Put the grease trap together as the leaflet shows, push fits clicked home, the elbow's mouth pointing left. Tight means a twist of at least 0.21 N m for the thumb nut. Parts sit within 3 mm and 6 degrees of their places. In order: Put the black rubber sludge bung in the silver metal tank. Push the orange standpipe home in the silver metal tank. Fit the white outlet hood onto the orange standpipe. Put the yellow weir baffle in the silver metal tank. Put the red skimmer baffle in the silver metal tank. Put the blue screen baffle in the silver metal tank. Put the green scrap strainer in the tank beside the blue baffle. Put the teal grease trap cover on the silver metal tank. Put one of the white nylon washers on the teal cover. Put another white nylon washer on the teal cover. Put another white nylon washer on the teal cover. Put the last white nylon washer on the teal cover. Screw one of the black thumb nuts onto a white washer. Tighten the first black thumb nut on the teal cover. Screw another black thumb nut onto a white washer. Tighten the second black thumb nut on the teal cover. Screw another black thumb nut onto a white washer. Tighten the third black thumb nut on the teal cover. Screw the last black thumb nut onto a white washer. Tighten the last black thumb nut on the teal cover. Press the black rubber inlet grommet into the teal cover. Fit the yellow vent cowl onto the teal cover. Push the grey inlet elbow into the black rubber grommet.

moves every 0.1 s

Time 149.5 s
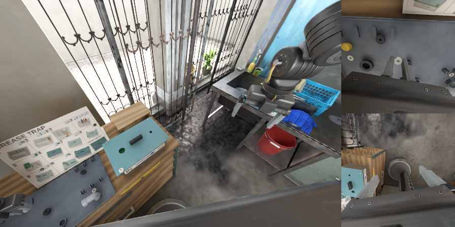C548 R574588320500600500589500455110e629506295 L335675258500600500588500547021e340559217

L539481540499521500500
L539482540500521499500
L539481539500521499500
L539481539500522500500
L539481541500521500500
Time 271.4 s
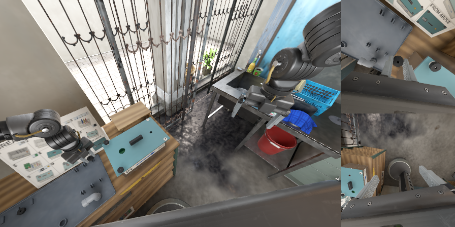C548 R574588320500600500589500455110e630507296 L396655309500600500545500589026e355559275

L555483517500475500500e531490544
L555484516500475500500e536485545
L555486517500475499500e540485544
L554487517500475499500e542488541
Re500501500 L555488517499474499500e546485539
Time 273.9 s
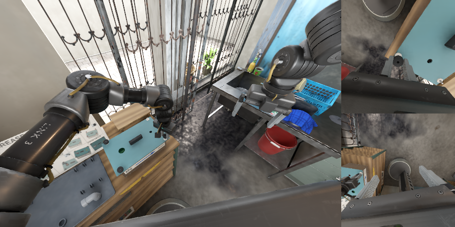C548 R574587320500600500589500455110e629506295 L491651339500600500413500550026e440555319

L500501500
L499503499
L499505499500499500500
L499505500
L500505500
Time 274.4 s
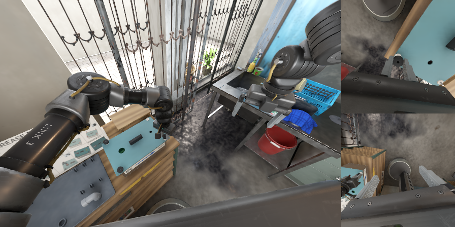C548 R574587320500600500589500455110e630506295 L491652339500600500413500549026e440556319

L500505500
L500506500
L500506500
L500505500
hold
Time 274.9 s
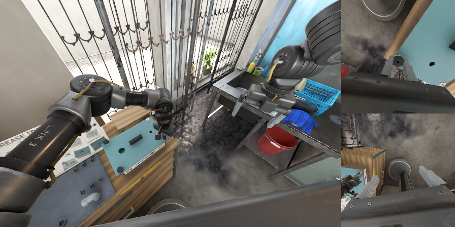C548 R574587320500600500589500455110e630506295 L491655339500600500413500549026e440558319

hold
L500501499500523500500
L500501499500546500500
L500501499500560500500e508483501
L500501500500562500500
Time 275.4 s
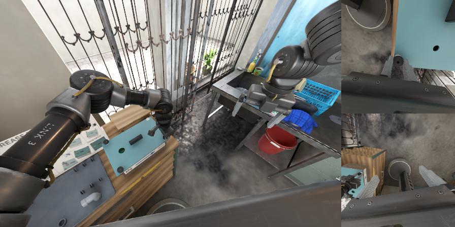C548 R574587320500600500589500455110e630506295 L491654340500600500454500589026e442555319

L500501500500562500500
L500501500500562500500
L500501500501561500500e505493499
L500501500501562500500e501498500
L500501500500563500500e501500500
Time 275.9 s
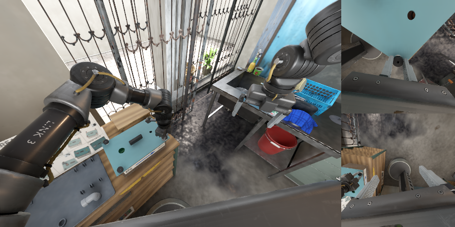C548 R574587320500600500589500455110e629506295 L491655340500600500552500585026e444550319

L500501500500562500500e501501500
L500501500501561500500e499503500
L500501499501561500500e499502500
L500501499500562500500e501499500
L501501499500563500500e501501500
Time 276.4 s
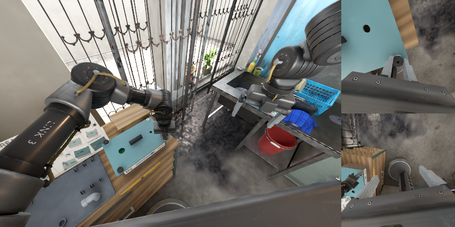C548 R574587320500600500589500455110e630506295 L491655340500600500600500500026e445550319

L501501499500562500500e499505500
L501501499500562500500
L500501499500562500500e501499500
L500501499500561500500e499502500
L500501499500561500500e499502500
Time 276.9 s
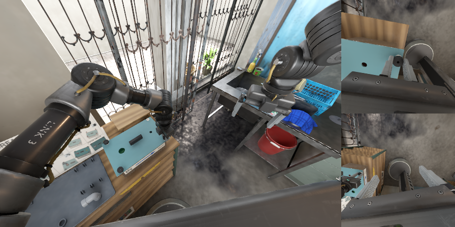C548 R574587320500600500589500455110e629506295 L491655340500600500552500415026e444550319

L500501499500562500500e500501500
L500501499500562500500e500502500
L500501499500562500500e501500500
L500501499500561500500e501500500
L500501499500562500500e500502500
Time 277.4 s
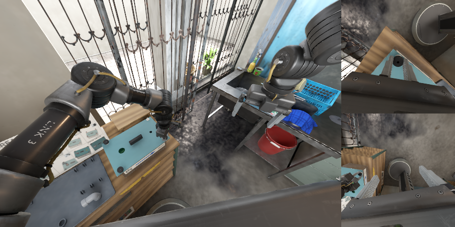C548 R574587320500600500589500455110e630506295 L491655340500600500454500411026e445550319

L500501499500562500500
L500501499500558500500
L500501499501539500500
L500501499501518500500
hold
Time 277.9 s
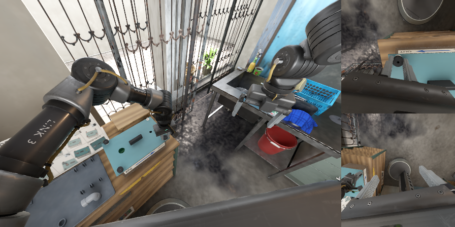C548 R574587320500600500589500455110e629506295 L491655339500600500409500458026e446547319

hold
L500500500500500500500
hold
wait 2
L500500499500496500510
L500501499500490500500
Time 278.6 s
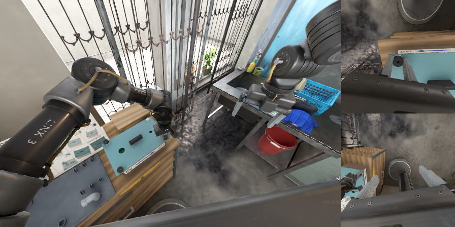C548 R574587320500600500589500455110e630506295 L491655339500600500410500457026e447547319

L500501499500473499500
L500501499500455499500
L500500500500443500500
L500500501500439500500
L500500500500439500500
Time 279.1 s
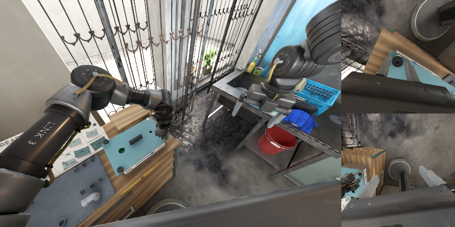C548 R574587320500600500589500455110e630506295 L491655339500600500459500409036e443553319

L500500500500439500500
L500500500500440500500
L500500500500440500500
L500500500500440500500
L499500500500439500500e495513499
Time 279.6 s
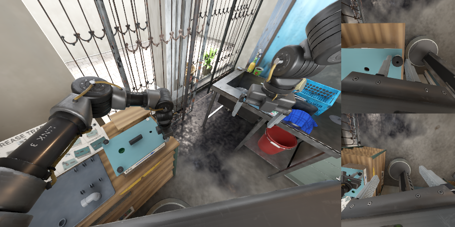C548 R574587320500600500589500455110e630506295 L491655339500600500555500416036e440561319

L499500500500440500500e499504500
L500500500500440500500
L501500500500440500500e499501499
L500500500500439500500e501500500
L499500500500440500500e499498500
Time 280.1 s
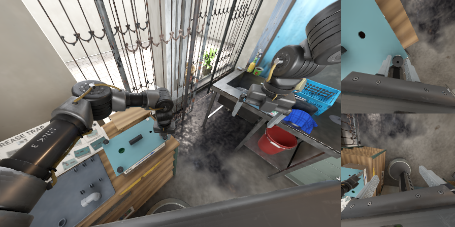C548 R574587320500600500589500455110e629506295 L491655339500600500600500501036e439563319

L500500500500440500500e501496500
L500500500500440500500
L500499500500440500500e500500500
L499500499500439500500e499502500
L499500500500440500500e500497500
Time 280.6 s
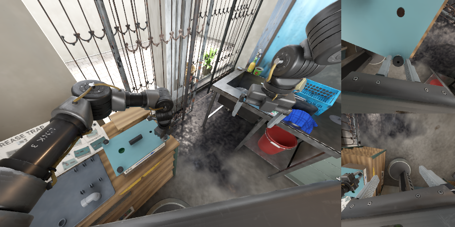C548 R574587320500600500589500455110e629506295 L491655339500600500553500585036e439562319

L500500500500440500500e501499500
L500500500500440500500e501500500
L500500499500439500500e500501500
L500499500500439499500e500501501
L500500500500440499500e501499501
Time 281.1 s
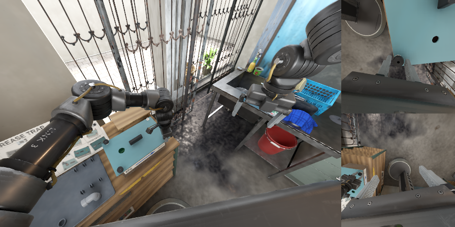C548 R574587320500600500589500455110e629506295 L491655339500600500457500590036e439562319

L500500500500444500500
L500500499500463500500
L500500499500483500500
Le499497500
hold
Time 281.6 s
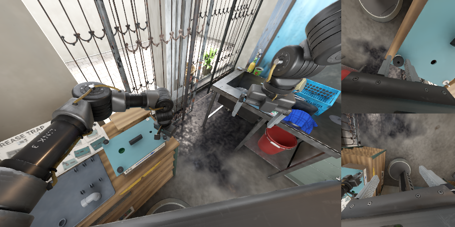C548 R574587320500600500589500455110e630506295 L491655339500600500417500555036e439564319

L500500500
hold
L500500500500502500464
L500500500500505500500
L500500500500517500500
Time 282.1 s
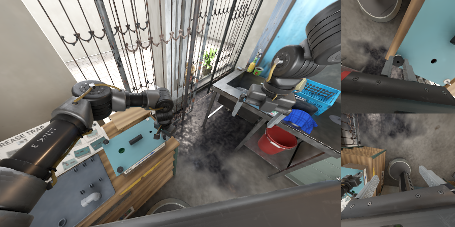C548 R574587320500600500589500455110e630506295 L491655340500600500419500559026e439563319

L500500499499536500500
L500500499500552500500
L500500499500558500500e505483501
L500500499500560500500
L500500499500559500500
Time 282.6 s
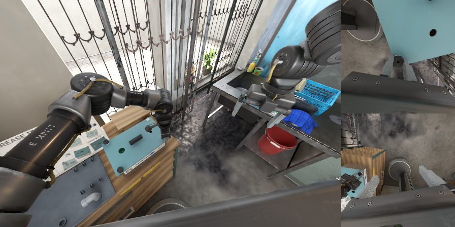C548 R574587320500600500589500455110e630506295 L491655340500600500492500600025e441557319

L500500499500560500500
L500500499500560501500e510483500
L500500499500561501500
L500500499500559500500e506490499
L500500500500560500500e501498500
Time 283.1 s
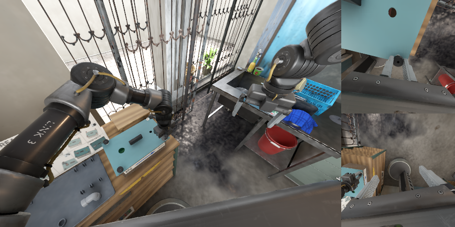C548 R574587320500600500589500455110e629506295 L491655340500600500579500561025e444550319

L500500500500559500500e501499500
L500500500500560500500e501500500
L500500500500560500500e499502501
L500500500500560500500
L500500500501559500500e500499500
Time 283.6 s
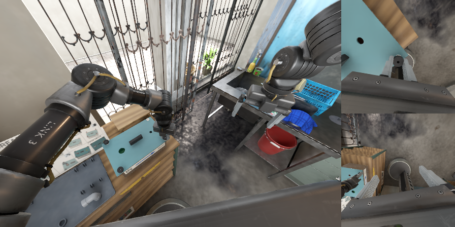C548 R574588320500600500589500455110e630506295 L491656339500600500594500467025e444551319

L501500500501560500500e499503500
L501500500501560500500
L501500500500560500500e500501501
L501500500501560500500e501499500
L501500500501560500500e498502501
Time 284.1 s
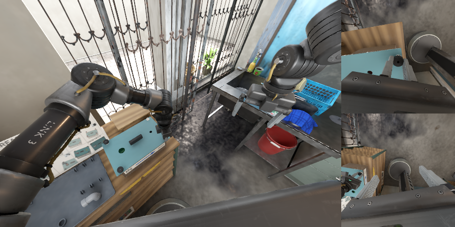C548 R574587320500600500589500455110e630506295 L491655339500600500524500403025e445550319

L501500499501559500500e499502500
L501501499501560500500e500501500
L501501499500560500500e501498501
L501501499500560500500
L501501499500559500500
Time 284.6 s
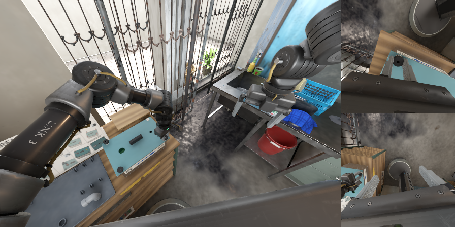C548 R574587320500600500589500455110e630506295 L491655340500600500432500427025e446549319

L501501499500548500500
L501501499500528500500
hold
hold
hold
L500500500500500500500
